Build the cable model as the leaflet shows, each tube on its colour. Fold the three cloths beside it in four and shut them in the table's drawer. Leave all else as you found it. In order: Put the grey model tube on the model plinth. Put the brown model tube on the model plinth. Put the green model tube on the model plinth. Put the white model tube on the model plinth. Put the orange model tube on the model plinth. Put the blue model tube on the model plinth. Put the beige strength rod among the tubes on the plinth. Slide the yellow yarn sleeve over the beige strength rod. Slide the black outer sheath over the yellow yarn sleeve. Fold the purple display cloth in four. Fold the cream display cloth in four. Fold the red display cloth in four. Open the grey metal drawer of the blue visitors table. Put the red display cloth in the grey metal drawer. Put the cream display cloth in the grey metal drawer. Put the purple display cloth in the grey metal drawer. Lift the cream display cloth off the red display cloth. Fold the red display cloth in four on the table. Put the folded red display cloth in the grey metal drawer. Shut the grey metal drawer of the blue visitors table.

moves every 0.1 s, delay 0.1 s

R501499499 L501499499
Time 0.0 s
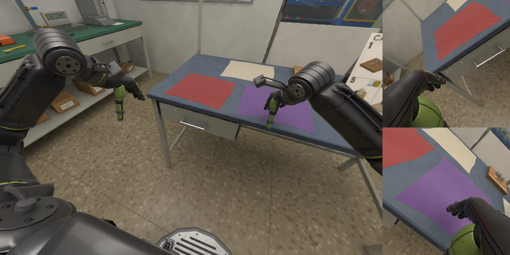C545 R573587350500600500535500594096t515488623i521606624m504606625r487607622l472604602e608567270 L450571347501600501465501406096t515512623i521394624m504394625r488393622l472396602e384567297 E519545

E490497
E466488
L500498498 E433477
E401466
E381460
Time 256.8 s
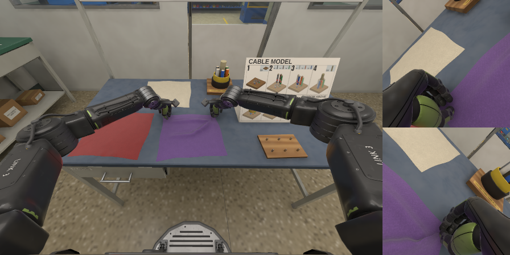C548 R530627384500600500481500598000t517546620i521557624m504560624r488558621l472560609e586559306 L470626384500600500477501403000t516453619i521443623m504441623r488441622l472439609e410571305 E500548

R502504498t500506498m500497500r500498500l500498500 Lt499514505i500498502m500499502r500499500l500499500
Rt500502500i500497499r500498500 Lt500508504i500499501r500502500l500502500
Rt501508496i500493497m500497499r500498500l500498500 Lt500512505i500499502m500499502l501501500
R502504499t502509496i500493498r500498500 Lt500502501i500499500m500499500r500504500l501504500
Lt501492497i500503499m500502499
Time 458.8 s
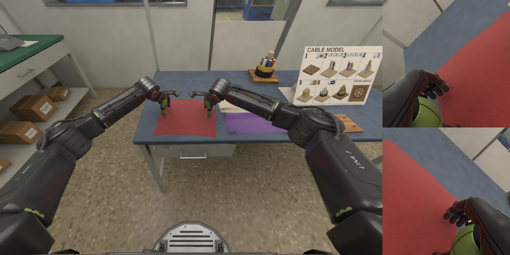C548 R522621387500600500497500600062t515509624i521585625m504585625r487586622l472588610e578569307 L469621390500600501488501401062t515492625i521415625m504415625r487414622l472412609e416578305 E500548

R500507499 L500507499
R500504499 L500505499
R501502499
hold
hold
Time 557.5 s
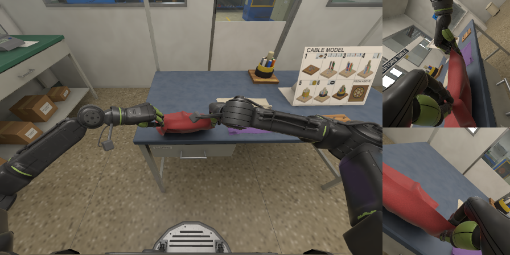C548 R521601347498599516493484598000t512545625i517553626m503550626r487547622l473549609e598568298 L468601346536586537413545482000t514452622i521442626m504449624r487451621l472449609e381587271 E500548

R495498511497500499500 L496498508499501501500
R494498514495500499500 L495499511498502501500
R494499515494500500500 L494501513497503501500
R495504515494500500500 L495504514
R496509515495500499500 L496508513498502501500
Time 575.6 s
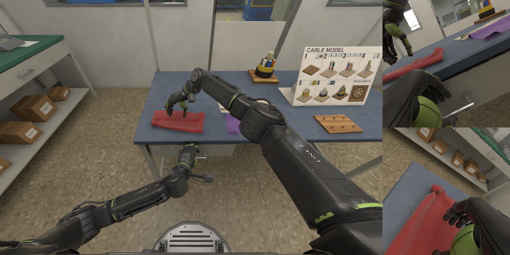C548 R483617378499600500402499519055t515512625i521582626m504582626r487583622l472584609e545566312 L507643334531586540499542409033t515477624i521430625m504429625r488428622l472426609e420622265 E500548

L501505500
L501505501
L501505501
L501504500
L500504500
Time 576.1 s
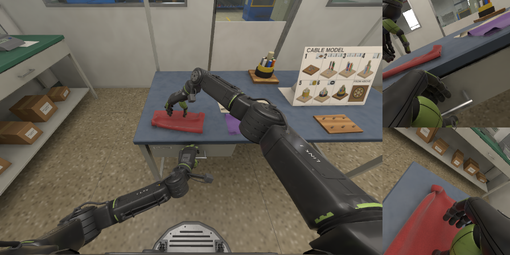C548 R483617378499600500402499519055t515512625i521582626m504582626r487583622l472584609e545566312 L507647335531586540499542409033t515477624i521430625m504429625r488428622l472426609e420623264 E500548

L500505501
L500505501
L501505500
L501505500
L500505501
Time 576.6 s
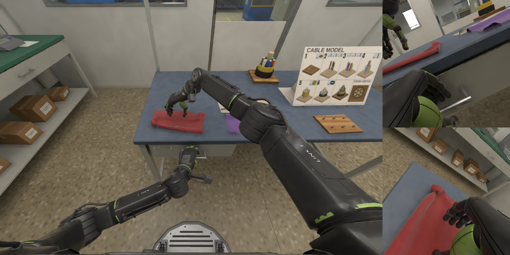C548 R483617378499600500402499519055t515512625i521582626m504582626r487583622l472584609e545566312 L507650336531586540499542409033t515477624i521430625m504429625r488428622l472426609e421623264 E500548

L500504501
L500504501
L501504500
L500504500
L500503500
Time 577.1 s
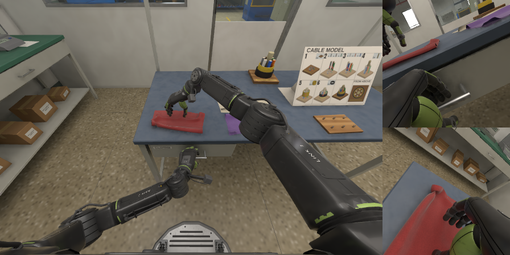C548 R483617378499600500402499519055t515512625i521582626m504582626r487583622l472584609e545566312 L507653337531586540500542409033t515477624i521430625m504429625r488428622l472426609e421623263 E500548

hold
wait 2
L501499500t500495500i500505500m500505500r500505500l500505500
hold
Li500506500m500505500r500505500l500505500
L500499500t500496500i500505500m500505500r500505500l500505500
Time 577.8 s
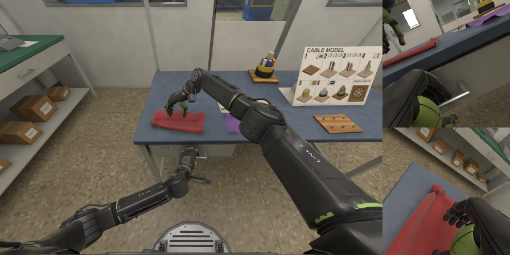C548 R483617378499600500402499519055t515512625i521582626m504582626r487583622l472584609e545566312 L507653337531586540500542409025t515473624i521434626m504433625r488432622l472430609e421623263 E500548

Lt500496500m500504500r500505500l500505500
Lt500494499i500504499m500501500
Lt500499500i500501500m500501500
Lt500495499i500503499m500502500
Lt501489497i500507498m500504499r500506500l500506500
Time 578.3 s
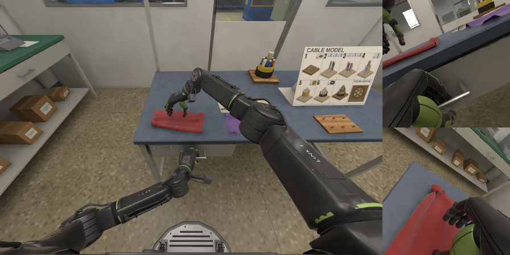C548 R483617378499600500402499519055t515512625i521582626m504582626r487583622l472584609e545566312 L507653337531586540500542409015t515468624i521438625m504437625r488438622l472436609e421623263 E500548

Lt502478492i500513496m500507498
L500499500t503473487i499517493m500508496
Lt503478489
Lt502478489i499518493m500505498r500502500l501503500
Lt502480491m500503500r500502500
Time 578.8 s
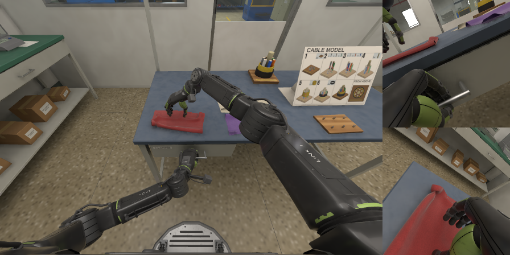C548 R483617377499600500402499519055t515512625i521582626m504582626r487583622l472584609e545566311 L507654337531587539499542409000t516457621i520443624m504446622r488444622l472442609e421623263 E500548

Lt503480490r500502500
L501495499t503478489i499518493m500503500r500503500
Lt503477489r500503500
Li498519492l500502499
Lt503476488m501502499r500502500
L501496498t503475488i498518493m501504499
L500496497
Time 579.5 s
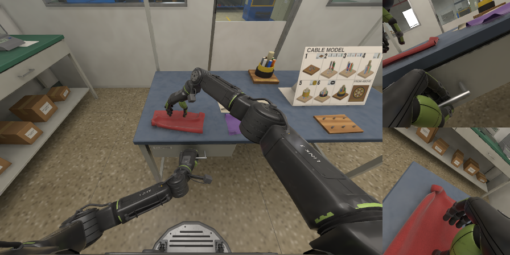C548 R483617377499600500402499519055t515512625i521582626m504582626r487583622l472584609e545566311 L507654337531586540500542409000t515458622i517444625m504448623r488448622l472443609e421623263 E500548

L500496495
L500496493t504474487i503520492r500501500
L500496491m500505497r500502500
L500496490
L500496490
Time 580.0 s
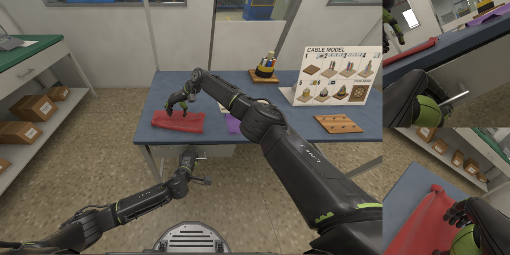C548 R483617377499600500402499519055t515512625i521582626m504582626r487583622l472584609e546566311 L507654335531586540499542409000t515457622i518443626m504448624r487450622l471443609e421624261 E500548

L500496491
L500496492
hold
hold
hold
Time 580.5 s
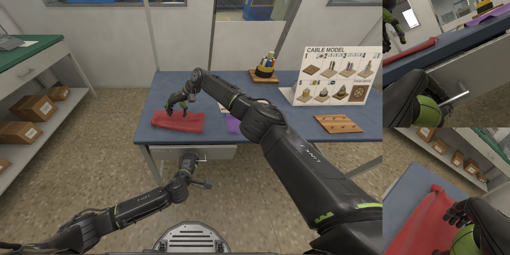C548 R483617377499600500402499519055t515512625i521582626m504582626r487583622l472584609e546566311 L507654333531586540499542409000t515457622i518443626m504448623r487450622l471443609e421624260 E500548

L500496497
L500496494
L500496491
L500496488
L500496485
L500496483
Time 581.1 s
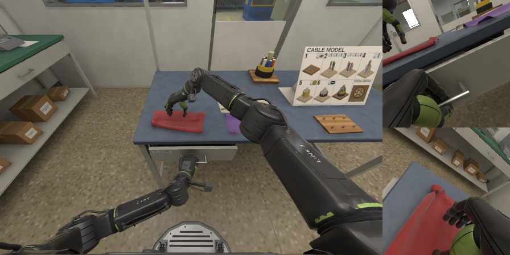C548 R483617377499600500402499519055t515512625i521582626m504582626r487583622l472584609e546566311 L507654330531586540499542409000t515457622i518443626m504448623r487450622l471443609e420625257 E500548

L500495481
L500495479
L500495479r501503498
L500495479
L500495479
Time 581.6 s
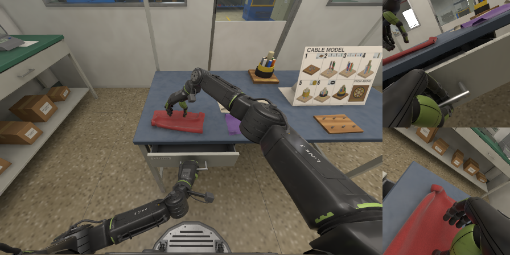C548 R483617377499600500402499519055t515512625i521582626m504582626r487583622l472584609e545566311 L507654321531586540499542409000t515457622i518443626m504448623r488451621l471443609e419626251 E500548

L500495478
L500495478
L500495478
L500495479
L500495479
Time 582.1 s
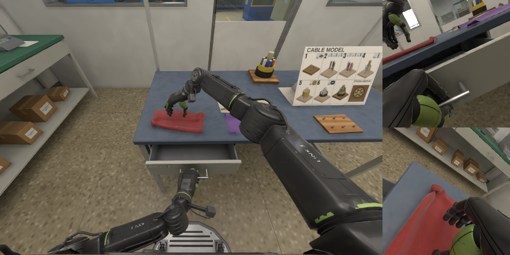C548 R483617377499600500402499519055t515512625i521582626m504582626r487583622l472584609e545566311 L507654311531586540499542409000t515457622i518444626m504448623r488451621l471443609e418627244 E500548

L500495479
L500495478
L500495478
L500495478
L500495479
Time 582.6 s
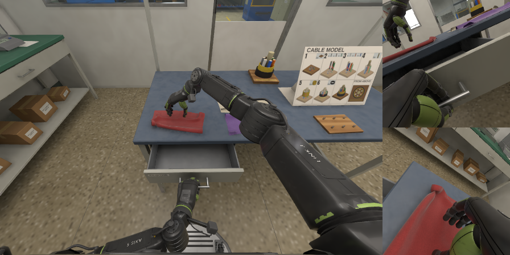C548 R483617377499600500402499519055t515512625i521582626m504582626r487583622l472584609e545566311 L507654301531586540500542409000t515457622i518444626m504448623r488451621l471443609e417627237 E500548

L500495480
L500495481501500500500
L500495482
L500495484
L500495486
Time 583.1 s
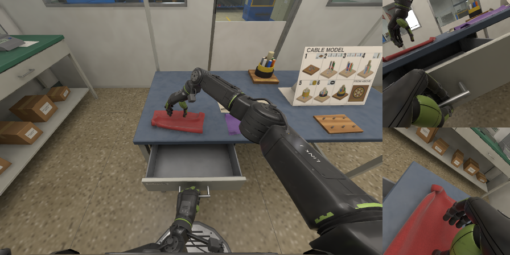C548 R483617378499600500402499519055t515512625i521582626m504582626r487583622l472584609e545566311 L507654292531586540499542409000t515457622i518444626m504448623r488451621l471443609e416627231 E500548

L500495488
L500495490
L500495491
L500495493
hold
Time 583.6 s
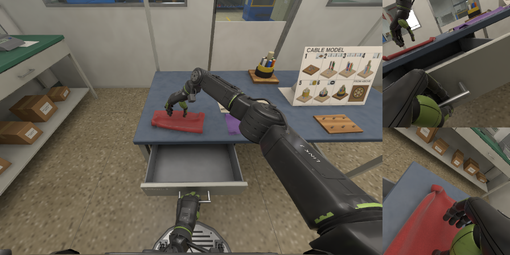C548 R483617378499600500402499519055t515512625i521582626m504582626r487583622l472584609e545566311 L507654288531586540499542409000t515457622i518444626m504448623r488451621l471443609e416627229 E500548

hold
hold
L500495496
L500495494
L500495492
L500495490501500500500
